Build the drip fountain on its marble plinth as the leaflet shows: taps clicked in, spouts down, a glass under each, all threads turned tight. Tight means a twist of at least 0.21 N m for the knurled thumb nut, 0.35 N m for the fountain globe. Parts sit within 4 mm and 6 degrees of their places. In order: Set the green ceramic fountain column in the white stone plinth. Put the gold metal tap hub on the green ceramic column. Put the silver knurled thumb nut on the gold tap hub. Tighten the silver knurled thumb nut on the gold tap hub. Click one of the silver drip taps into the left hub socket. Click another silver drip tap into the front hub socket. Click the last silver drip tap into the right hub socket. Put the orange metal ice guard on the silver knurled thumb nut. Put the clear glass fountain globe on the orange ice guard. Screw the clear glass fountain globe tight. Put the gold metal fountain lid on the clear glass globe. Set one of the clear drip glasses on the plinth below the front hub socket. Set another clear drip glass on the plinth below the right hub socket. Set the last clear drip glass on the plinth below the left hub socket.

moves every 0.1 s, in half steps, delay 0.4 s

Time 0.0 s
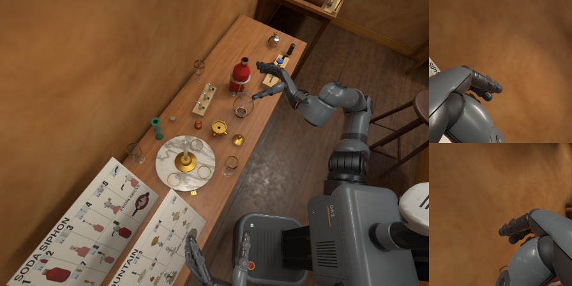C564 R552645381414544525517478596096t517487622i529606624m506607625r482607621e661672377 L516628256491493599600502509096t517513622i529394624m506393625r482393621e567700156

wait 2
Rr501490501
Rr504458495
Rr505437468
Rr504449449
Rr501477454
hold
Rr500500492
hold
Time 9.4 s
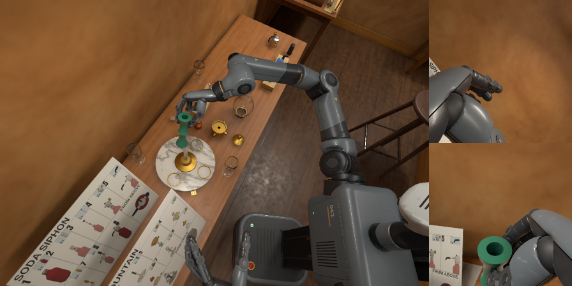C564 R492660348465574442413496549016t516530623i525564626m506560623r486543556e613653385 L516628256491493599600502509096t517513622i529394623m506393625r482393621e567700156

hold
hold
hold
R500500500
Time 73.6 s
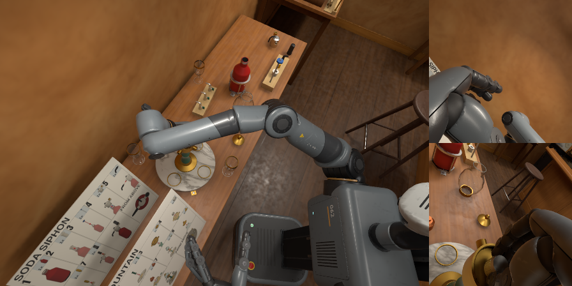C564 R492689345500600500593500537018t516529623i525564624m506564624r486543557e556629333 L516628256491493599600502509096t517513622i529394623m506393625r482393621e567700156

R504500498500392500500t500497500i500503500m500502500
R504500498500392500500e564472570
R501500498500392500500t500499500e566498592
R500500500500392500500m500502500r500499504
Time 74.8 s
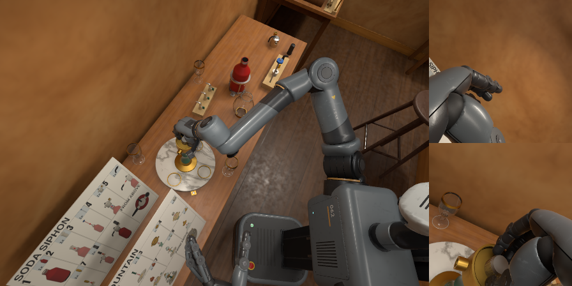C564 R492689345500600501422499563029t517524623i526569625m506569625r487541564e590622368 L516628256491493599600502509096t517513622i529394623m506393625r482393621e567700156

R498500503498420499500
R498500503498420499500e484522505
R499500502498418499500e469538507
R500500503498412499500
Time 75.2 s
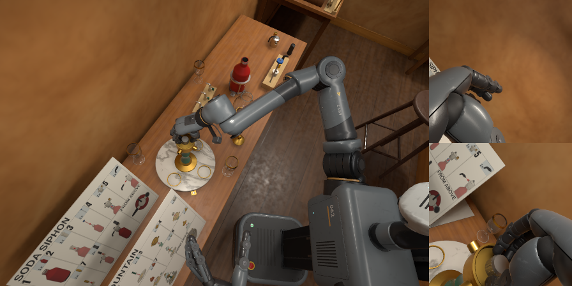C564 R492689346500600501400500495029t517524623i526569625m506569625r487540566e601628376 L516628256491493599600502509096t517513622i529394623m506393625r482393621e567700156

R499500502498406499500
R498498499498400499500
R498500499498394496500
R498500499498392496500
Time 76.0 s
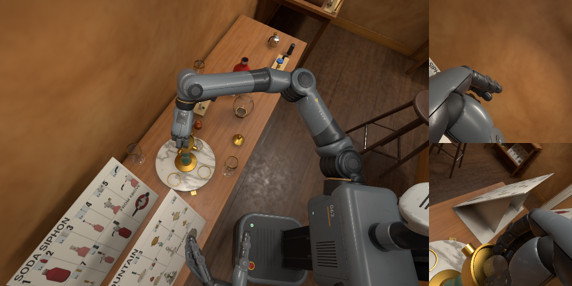C564 R492689346499600500488500401029t517524623i526569625m506569625r487540566e582639372 L516628256491493599600502510096t517513622i529394623m506393625r482393621e567700156

hold
hold
R497502500500506497500t500503500i500496500m500495500
R499502502500514497500t500504500i500495500m500494500
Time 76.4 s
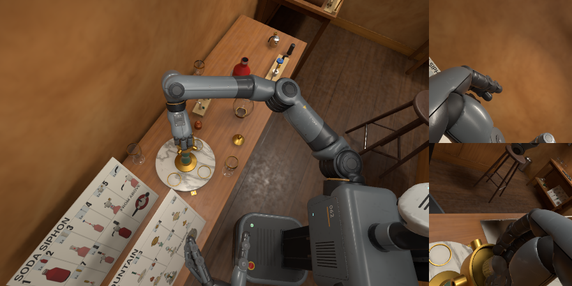C564 R492689345499600500522500402029t517524623i526569625m506569625r487540566e570643364 L516628256491493599600502509096t517513622i529394623m506393625r482393621e567700156

R502502501498516499500
R502500501500522500500t500503501i500501500m500497500
R502500501500554500500t501506499i500496499m500496498e551482535
R502502501500588500500t503522493i499488497m500488495r500500498
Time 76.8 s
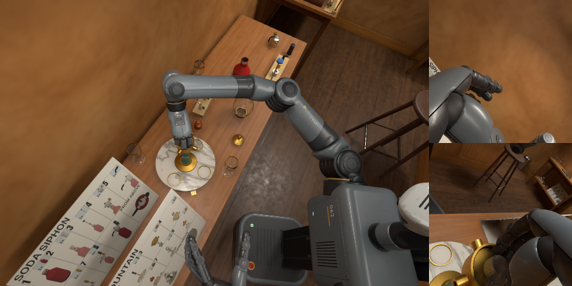C564 R492689346500600500519500402025t517526623i525567625m506567625r487540566e570643364 L515628256491493599600502509096t517513622i529394623m506393625r482393621e567700156

R504500501500604500500t505536484i498480493m500482491r500500497
R503500500502606501500t505535484m500482491e592472538
R503500500500598503500t505534485i498480493m500481491r500500497
R503500500499590502500t505531486m500483492r500500497
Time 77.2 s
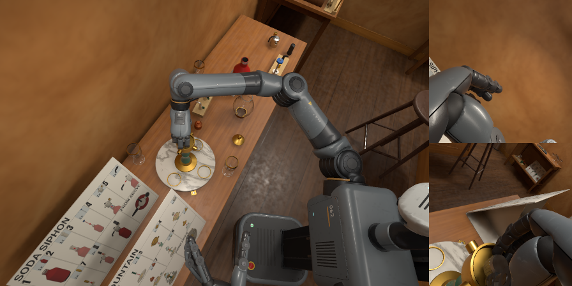C564 R492690346501600500487500401021t517528624i525566625m506564625r487540566e576641369 L515628256491493599600502509096t517513622i529394623m506393625r482393621e567700156

R501500498500586500500t505529488i499482494m500484493
R501500498502584501500t504525491i499485496m500486495r500500497
R500498497500584503500t503520493i499487496m500489496
R500500497500588500500t503518494i499488497m500490496r500501497e498490496
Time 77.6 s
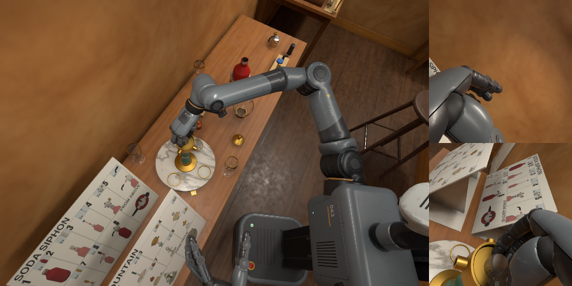C564 R492690346501600500422501437017t516530623i525565625m506563624r487540563e594636377 L516628256491493599600502509096t517513622i529394623m506393625r482393621e567700156

R500500497500594500500t502514496i499490497m500492497
R500500497502600501500t502512497i499492498m500493497r500501498
R500500497503604500500t502513496i499491497r500501499e439482468
R498500499503606500500t502515496m500492497r500501499
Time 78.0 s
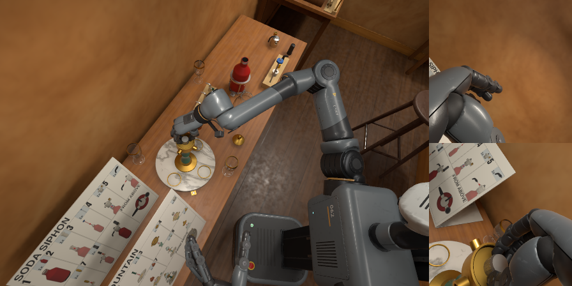C564 R492690346501600499400501496018t516530623i525565625m506563625r487540559e601635379 L516628256491493599600502509096t517513622i529394623m506393625r482393621e567700156

R498500499503608500500t503519495i499489497m500491497r500501499
R497500500503608500500t503524492i499488496m500489495e417482438
R497500500501608498500t504525491i499487496
R497500500501608498500t504523492i499488496m500490496
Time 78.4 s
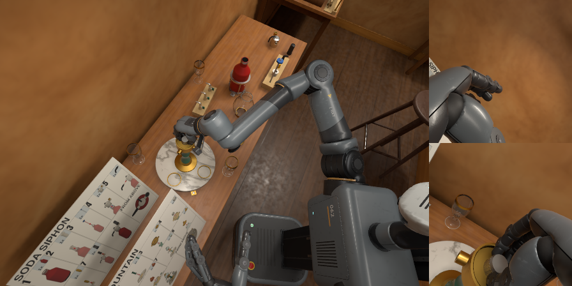C564 R492690346500600499425501566019t517528623i525565625m506563625r487542557e593632375 L516628256491493599600502509096t517513622i529394623m506393625r482393621e567700156

R496500502502608497500e428498424
R496502502502608497500t504522493i499489497m500491496e437480405
R498502503504608498500e445476394
R498500503503608500500e449496402
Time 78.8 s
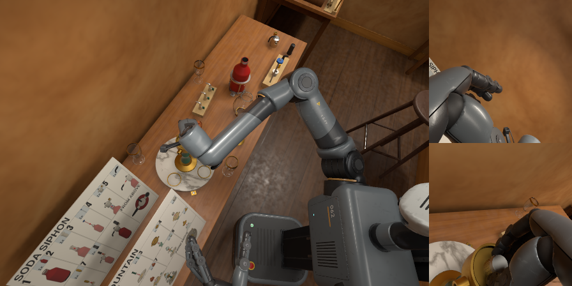C564 R492690346500600499496501600018t516528623i525564624m506562624r486543556e576629363 L516628256491493599600502510096t517513622i529394623m506393625r482393621e567700156

R496500505502606501500t504521494i499490497m500492497e452524425
R496498502500574500500t504520494e468526450
R498498503500530500500t504519494i499490497
Rt504517495
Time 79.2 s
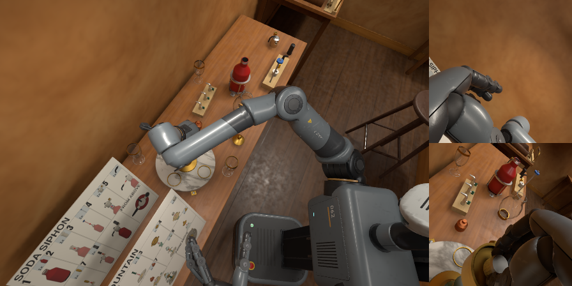C564 R492690345500600500569500572018t516528623i525564625m506562624r486543556e563626344 L516628255491493599600502510096t517513622i529394623m506393625r482393621e567700156

Ri499490497m500492497
R499500502i499491497
Rt503517495
hold
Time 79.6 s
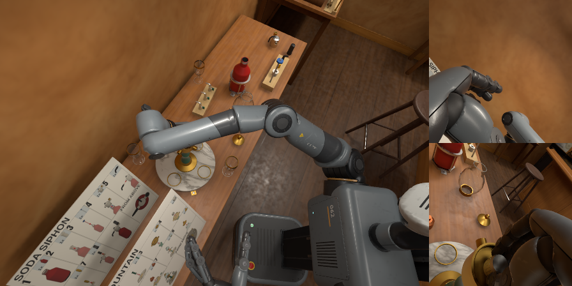C564 R492690345500600499593500537018t516529623i525564625m506562625r486543556e556629334 L516628256491493599600502510096t517513622i529394623m506393625r482393621e567700156

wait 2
R499500504500494500500t502508498i500495499m500496499
R499498504500482500500t500499500i500499500m500499500
R496498505500446500500i500501500m500501500
R496500505500410500500t500499500i500502500m500502500
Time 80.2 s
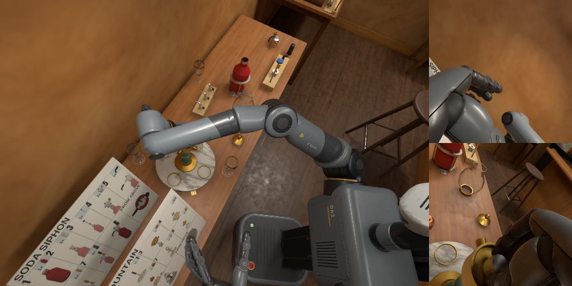C564 R492690345500600499593500537018t517529623i525565625m506562625r486543556e556629334 L516628256491493599600502509096t517513622i529394623m506393625r482393621e567700156

R499500502500394500500t500499500i500502500m500502500e553442536
R501500498500392500500t500498500i500503500m500502499
R501500498500392500500t500497500m500502499e564472570
R501500498500392500500e567500593
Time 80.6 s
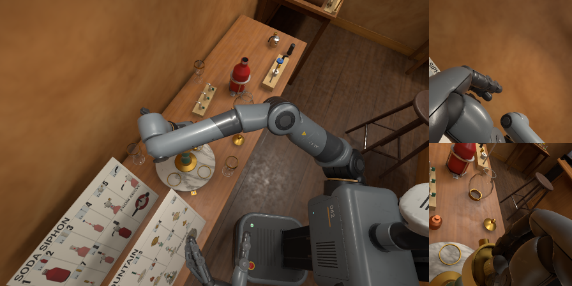C564 R492690345500600499584500554022t516527623i525566625m506564625r486543556e558626335 L516628256491493599600502509096t517513622i529394623m506393625r482393621e567700156

R503498500499392502500
R503498500497394500500t500501500m500502500r500499504
R501500498497392500500r500498506e576534584
R501500498499392502500r500497507
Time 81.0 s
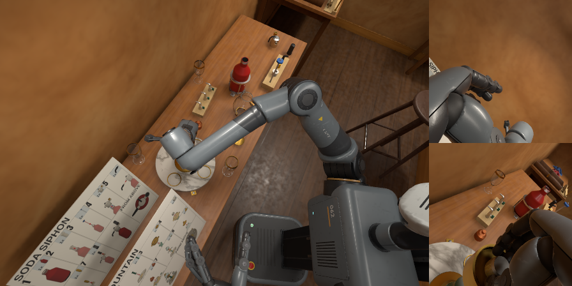C564 R491690345500600500519500598027t517525623i525569625m506567625r486543556e570616346 L516628256491493599600502509096t517513622i529394623m506393625r482393621e567700156

R502500504499394502500r500499506
R502500504499396502500r500500504
R502500504499404502500
R500498503497412500500r500500501
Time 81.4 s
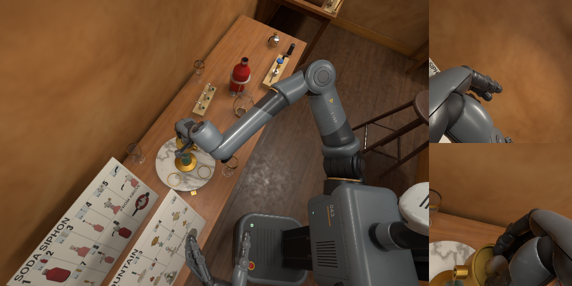C564 R491690345501600500441501581028t517524623i526569625m506569625r487541560e586621365 L516628256491493599600502509096t517513622i529394623m506393625r482393621e567700156

R499498504498418499500r500500501
R498500506498422499500
R496500505498424499500e480520502
R498498503498420499500e466534504
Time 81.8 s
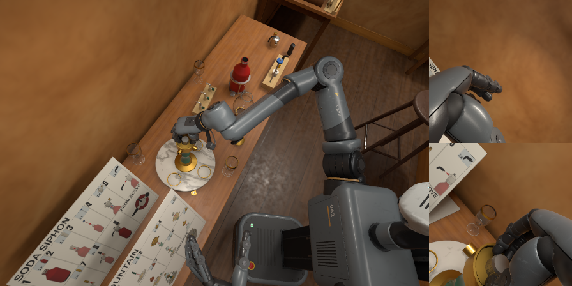C564 R492690346500600501401500516028t517525623i526569625m506569625r487540566e600628376 L516628256491493599600502509096t517513622i529394623m506393625r482393621e567700156

R500500503498412499500e452542500
R500500500498404499500
R500500500498398499500
R498500499498394499500
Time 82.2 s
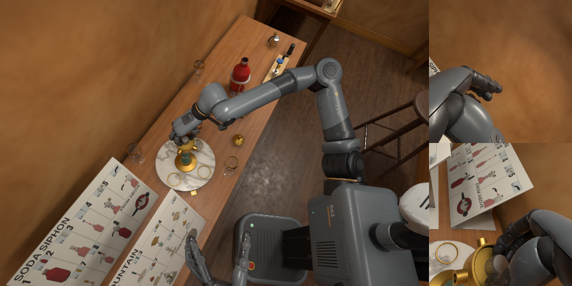C564 R492690346500600501410501456028t517525623i526569625m506569625r487540567e599631377 L516628256491493599600502509096t517513622i529394623m506393625r482393621e567700156

R498502499500392497500
R500500500498408496500e411520436
R500500500498450496500
hold
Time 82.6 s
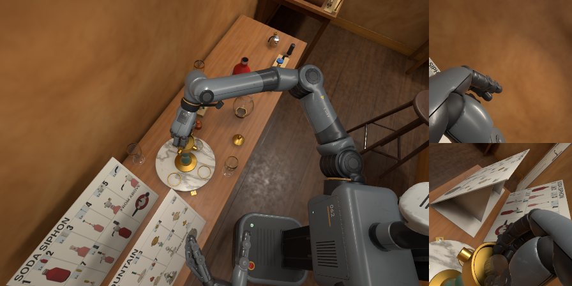C564 R492689346499600501460500408028t517525623i526569625m506569625r487540567e586639375 L516628256491493599600502510096t517513622i529394623m506393625r482393621e567700156

R504500501501498498500
hold
hold
R500502500501508498500t500504500i500495500m500495500
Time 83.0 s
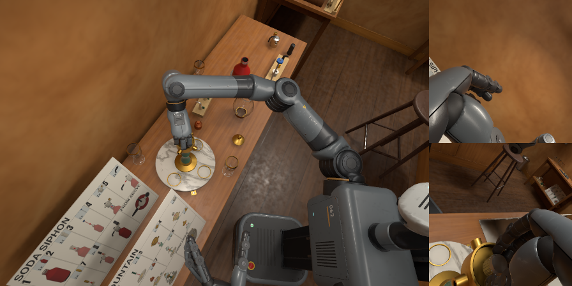C564 R491690346500600499522499402028t517525623i526569625m506569625r487540567e570643364 L515629256491493599600502510096t517513622i529394623m506393625r482393621e567700156

R503500500503514500500t500505500i499494500
R504498501502516501500i499494500m500495500
R502498501500520500500t501500500i500498500m500499500
R500500503500542500500t502512497i499493498m500494498r500500499
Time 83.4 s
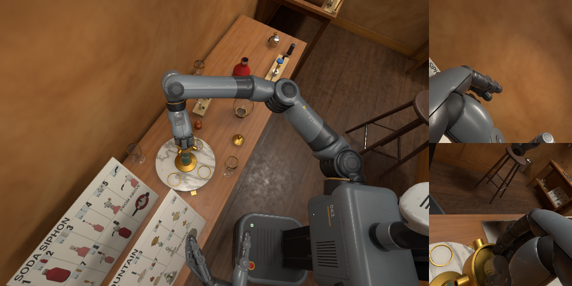C564 R492690346500600499522499403028t517525623i526569625m506569625r487540567e569643364 L516628256491493599600502509096t517513622i529394623m506393625r482393621e567700156

R500500503500566500500t503523492i499487496m500489495r500500497e561482539
R502500501499576502500t504531487i499483493m500486493
R502498501499578502500t504529488r500500497
R502498501499580502500t504530488i499482493m500485493r500500497
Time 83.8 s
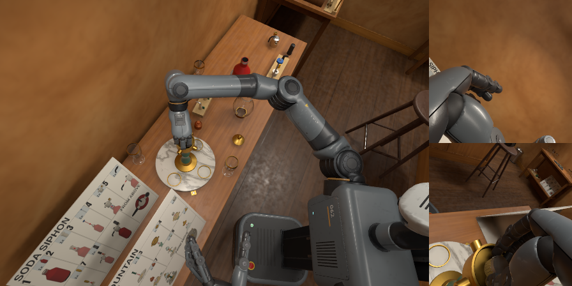C564 R492690346500600500510500401022t516527624i525566625m506566625r487540567e573643367 L516628256491493599600502509096t517513622i529394623m506393625r482393621e567700156

R500498500502580501500r500500497
R500498500502578501500r500500497e555480515
R500498500499578502500
R500498500499578502500m500485494r500501497
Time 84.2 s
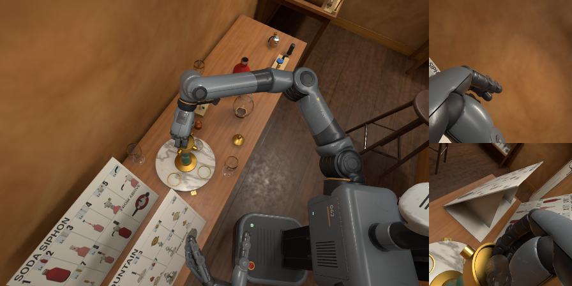C564 R492690346501600500458500409018t517530623i525565625m506564624r487540564e586639375 L516628256491493599600502509096t517513622i529394623m506393625r482393621e567700156

R500498500500578500500
R500498500500578500500
R500498500502578501500r500501499
R500498500502578501500
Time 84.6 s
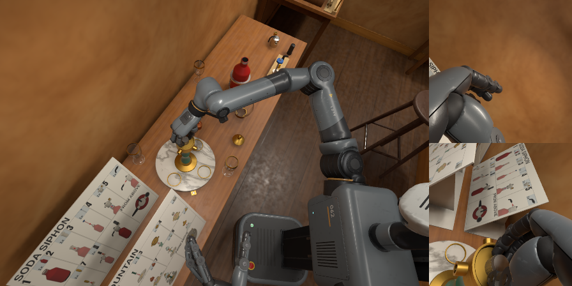C564 R492690346501600500414501449018t516530623i525565625m506564624r487540560e598636378 L516628256491493599600502509096t517513622i529394623m506393625r482393621e567700156

R499498502500580500500e468486485
R499498502500580500500
R499498502500578500500
R499498502500578500500
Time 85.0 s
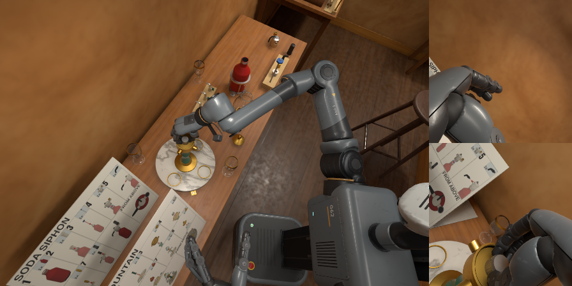C564 R492690346500600501400500505018t516530623i525565625m506564624r487541558e601635379 L516628256491493599600502509096t517513622i529394623m506393625r482393621e567700156

R499498502500578500500e443484463
R500498503500578500500
R500498503500578500500
R500498503500578500500
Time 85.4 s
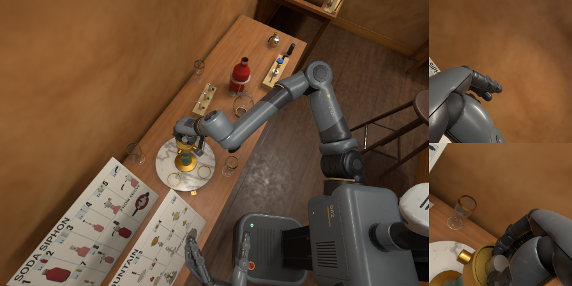C564 R492690346500600500420500560018t516530623i525565625m506563624r487542557e592633375 L516628256491493599600502509096t517513622i529394623m506393625r482393621e567700156

R500498503500580500500e445496450
R500498503500580500500
R503500502501578498500e453488440
R503500502501578498500t510531488i499484495m500485493r500501499e458472430
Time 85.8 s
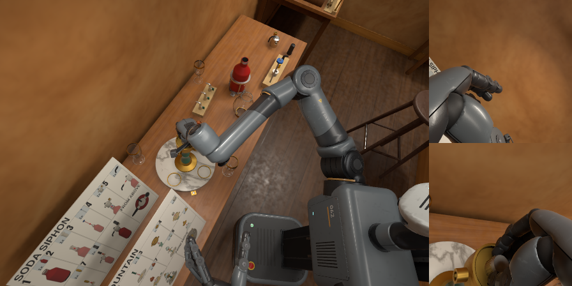C564 R492690345500600500467500595018t515530623i525565624m506563624r487542557e579631367 L515628256491493599600502510096t517513622i529394623m506393625r482393621e567700156

R503500502501576498500e465470425
R503498500500482500500e508508516
Rt514531488i499486495
hold
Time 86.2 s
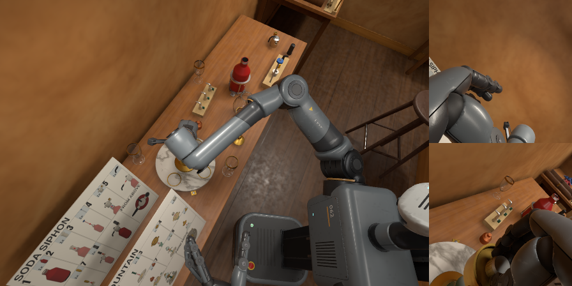C564 R491690345500600500526500597017t511530623i525563624m506563624r487542557e568630356 L515628256491493599600502510096t517513622i529394623m506393625r482393621e567700156

hold
hold
R499498502499516502500i499483494m500487494e493488482
R498498503499532502500e487480465
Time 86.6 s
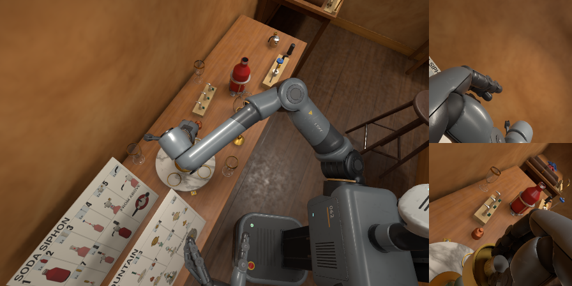C564 R492690345500600500533500594017t515529623i525564625m506562624r486543556e567629354 L516628256491493599600502509096t517513622i529394623m506393625r482393621e567700156

R498498503499540502500e483480457
R500498503500540500500e482484458
R500498503500540500500t513532487m500485493
R500498503500538500500e481502470
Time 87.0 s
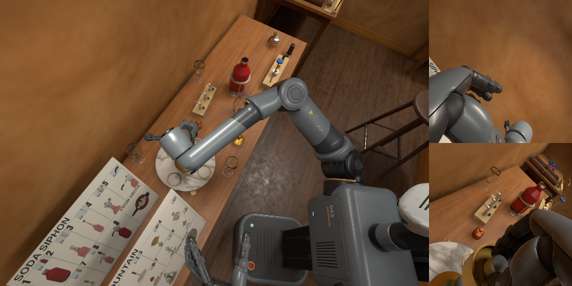C564 R492690345500600500537500593017t515529623i525564625m506562624r486543556e567628352 L516628256491493599600502509096t517513622i529394623m506393625r482393621e567700156

R500498503500530500500
R500498503500520500500t516532487i499485495e490500480
R500500500500498500500e502500501
Rt518533487
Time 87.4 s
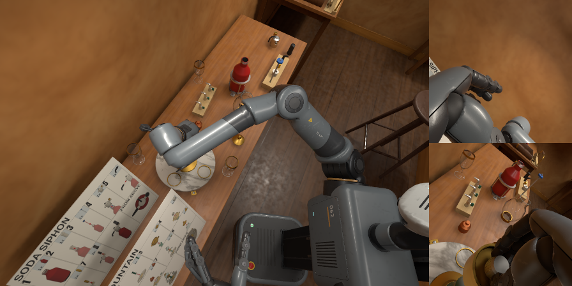C564 R491690345500600500561500579017t511530623i525563625m506564625r486543556e563625344 L515628256491493599600502509096t517513622i529394623m506393625r482393621e567700156

hold
hold
Rt518533486i499485494
Rt514527490i499488495m500487494
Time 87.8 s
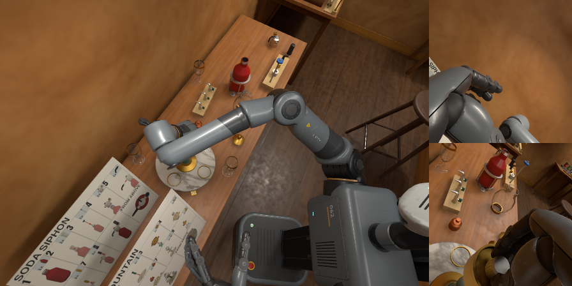C564 R491690345500600500569500572017t510529623i525562625m506564625r486543556e561625341 L515628256491493599600502509096t517513622i529394623m506393625r482393621e567700156

Rt506511498i499495499m500495498
R503502500t495500499i500501500m500501500
Rt493498499i500502500
Rt495498499i500503500m500502500
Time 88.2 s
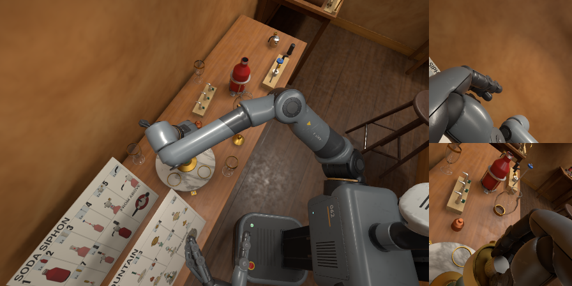C564 R491690345500600500568500573018t512529623i525563625m506564625r486543556e562625342 L516628256491493599600502509096t517513622i529394623m506393625r482393621e567700156

Rt497499500i500503500m500502500
Rt499496500i501506500m500505500r500500501
Rt502496500m500504500r500499505
R500498500t504498500m500502500r500497506
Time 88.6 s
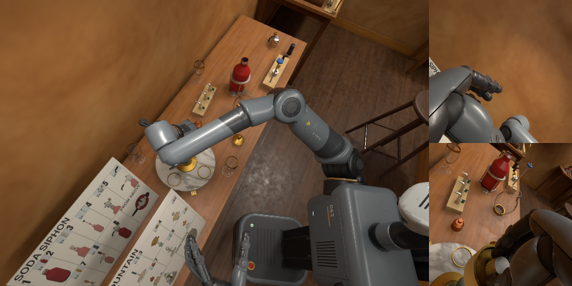C564 R491690346499600500569500573021t514527623i525563625m506565625r486543556e561625342 L515628256491493599600502509096t517513622i529394623m506393625r482393621e567700156

R500482500t504501500i500501500r500498507
R500462500r500499505e506480489
R500438500r500500504e509468479
R501422498e510470480
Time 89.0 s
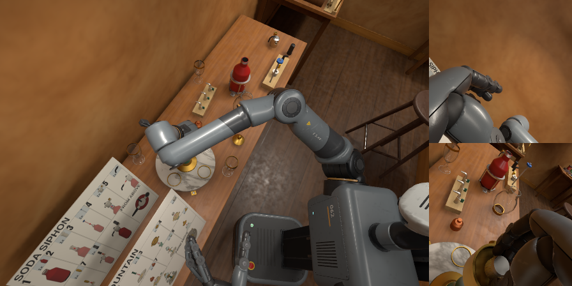C564 R492690345500600500569500572030t512523623i526569624m506569625r486543558e561625342 L516628256491493599600502509096t517513622i529394623m506393625r482393621e567700156

R503444500e507484491
R502480501
hold
hold
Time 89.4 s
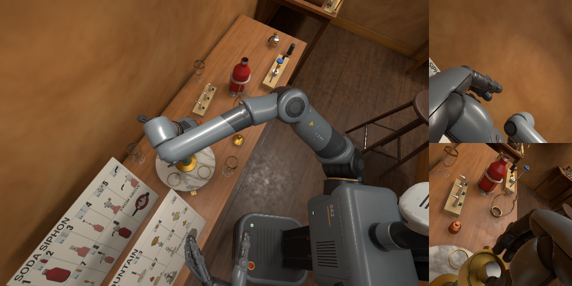C564 R491682345499600500569501573030t516524623i526570624m506570625r487540565e563621340 L516628256491493599600502509096t517513622i529394623m506393625r482393621e567700156

R500500500
R501492498e498494499 L501492498e500492500
R500480500e498480499 L501480498e500480500
R500466500e500466500 L502466501e500466500
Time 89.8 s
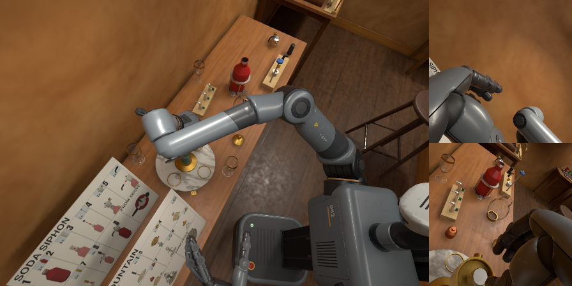C564 R492675345500600500569501573030t516524623i526570624m506570625r487541566e564619338 L516628256491493599600502509096t517513622i529394623m506393625r482393621e567700156

R500454500e500458500 L502454501e497456500
R500444500e501454498 L502446501e492448501
R500450500e501456498 L500450500e494452501
R501456498e500458500 L500456500e497456500
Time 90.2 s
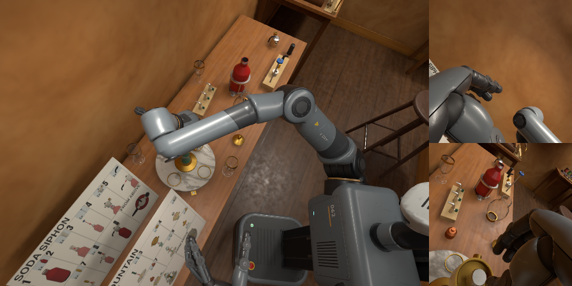C564 R492673345500600500569500573030t516524623i526570624m506570625r487541566e564617338 L516626256491493599600502509096t517513622i529394623m506393625r482393621e567698156

R500462500e500460500 L500460500e500460500
R500462500e500460500 L500462500e503462500
R502460501e500458500 L500460500e503460500
R502458501e500458500 L500458500e500458500
